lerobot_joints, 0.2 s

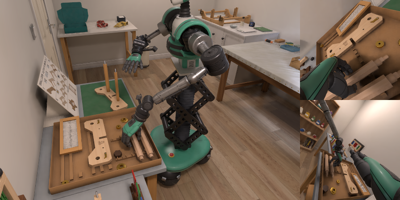R joints 60 13 -73 112 43 -46 18, 343 235 228, 12 45 -88, 23 85 47, 29, tips 56 104 74, 27 143 97, 5 153 102, -18 145 98, -39 121 88. L joints 69 97 -96 99 -104 33 -157, 378 533 35, -16 -4 -99, -96 -21 17, 34, tips 15 -23 125, 21 -72 126, 4 -72 126, -13 -72 122, -27 -74 110. Torso joints 297. Base. Camera 382 1293 750, -9 -84 -54, -99 11 0
{"right_j1.pos": 59.5, "right_j2.pos": 13.3, "right_j3.pos": -72.5, "right_j4.pos": 112.0, "right_j5.pos": 43.0, "right_j6.pos": -45.7, "right_j7.pos": 18.1, "right_grip.pos": 30, "right_thumb_x.pos": 55.6, "right_thumb_y.pos": 103.9, "right_thumb_z.pos": 74.3, "right_index_x.pos": 27.0, "right_index_y.pos": 143.3, "right_index_z.pos": 97.3, "right_middle_x.pos": 4.7, "right_middle_y.pos": 153.0, "right_middle_z.pos": 102.4, "right_ring_x.pos": -17.9, "right_ring_y.pos": 144.5, "right_ring_z.pos": 97.6, "right_little_x.pos": -39.3, "right_little_y.pos": 120.9, "right_little_z.pos": 87.9, "left_j1.pos": 69.0, "left_j2.pos": 96.6, "left_j3.pos": -96.4, "left_j4.pos": 98.5, "left_j5.pos": -104.0, "left_j6.pos": 32.6, "left_j7.pos": -156.9, "left_grip.pos": 36, "left_thumb_x.pos": 14.5, "left_thumb_y.pos": -22.5, "left_thumb_z.pos": 124.5, "left_index_x.pos": 20.8, "left_index_y.pos": -71.6, "left_index_z.pos": 125.9, "left_middle_x.pos": 4.1, "left_middle_y.pos": -71.7, "left_middle_z.pos": 125.7, "left_ring_x.pos": -12.7, "left_ring_y.pos": -71.9, "left_ring_z.pos": 121.9, "left_little_x.pos": -27.3, "left_little_y.pos": -73.7, "left_little_z.pos": 109.5, "t1.pos": 297.0, "forward.pos": 0.0, "left.pos": 0.0, "turn_left.pos": 0.0}

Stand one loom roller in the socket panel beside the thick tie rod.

{"right_j1.pos": 59.5, "right_j2.pos": 13.3, "right_j3.pos": -72.5, "right_j4.pos": 112.0, "right_j5.pos": 43.1, "right_j6.pos": -45.7, "right_j7.pos": 18.1, "right_grip.pos": 30, "right_thumb_x.pos": 56.0, "right_thumb_y.pos": 104.1, "right_thumb_z.pos": 74.4, "right_index_x.pos": 27.1, "right_index_y.pos": 143.3, "right_index_z.pos": 97.2, "right_middle_x.pos": 4.7, "right_middle_y.pos": 153.0, "right_middle_z.pos": 102.4, "right_ring_x.pos": -17.7, "right_ring_y.pos": 144.4, "right_ring_z.pos": 97.5, "right_little_x.pos": -40.3, "right_little_y.pos": 122.8, "right_little_z.pos": 85.2, "left_j1.pos": 68.6, "left_j2.pos": 96.3, "left_j3.pos": -96.7, "left_j4.pos": 98.4, "left_j5.pos": -104.7, "left_j6.pos": 31.9, "left_j7.pos": -156.2, "left_grip.pos": 35, "left_thumb_x.pos": 14.6, "left_thumb_y.pos": -22.3, "left_thumb_z.pos": 124.5, "left_index_x.pos": 20.8, "left_index_y.pos": -71.7, "left_index_z.pos": 125.9, "left_middle_x.pos": 4.3, "left_middle_y.pos": -71.3, "left_middle_z.pos": 125.8, "left_ring_x.pos": -12.0, "left_ring_y.pos": -71.5, "left_ring_z.pos": 121.8, "left_little_x.pos": -27.3, "left_little_y.pos": -73.8, "left_little_z.pos": 109.5, "t1.pos": 297.0, "forward.pos": -0.1, "left.pos": 0.1, "turn_left.pos": 0.0}
